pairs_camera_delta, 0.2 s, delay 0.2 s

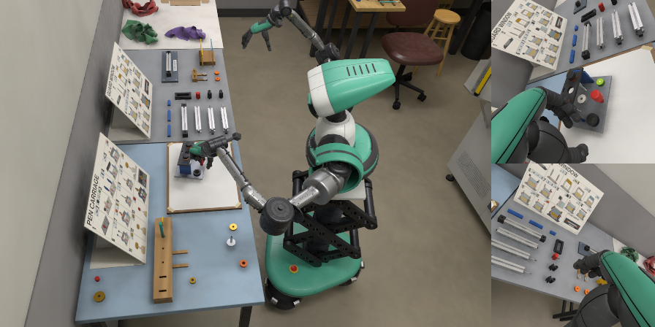R 52 -534 1807, -6 68 73, -99 -12 4, 96, tips 15 -12 123, 21 106 124, 4 106 125, -13 107 122, -28 104 102. L -161 -4 1556, -6 67 74, 58 62 -53, 31, tips 15 -24 124, 24 -70 125, 7 -69 125, -10 -40 66, -21 -39 60. Base. Camera 1286, 6 -68 -73

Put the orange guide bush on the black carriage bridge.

R: position x=+2 y=-1 z=+0 rotation rx=+0.0 ry=-0.1 rz=+0.1 | L: position x=+14 y=+20 z=-20 rotation rx=-0.1 ry=+0.6 rz=+0.9 grip=+2 thumb thumb_x=+0 thumb_y=+1 thumb_z=+0 index index_x=+0 index_y=-1 index_z=+0 middle middle_x=+0 middle_y=-2 middle_z=+0 little little_x=+0 little_y=+0 little_z=+0 | base forward=+0 left=+0 turn_left=+0.0
